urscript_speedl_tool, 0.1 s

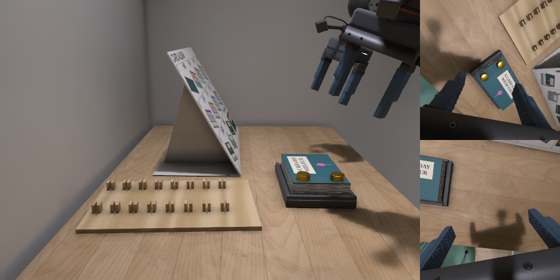R 285 128 898, -34 94 5, -28 -15 95, 110. L 226 92 570, -30 94 14, -61 -31 73, 70. Base. Camera 1092, 0 26 96, 100 1 0

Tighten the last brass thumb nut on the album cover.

halt
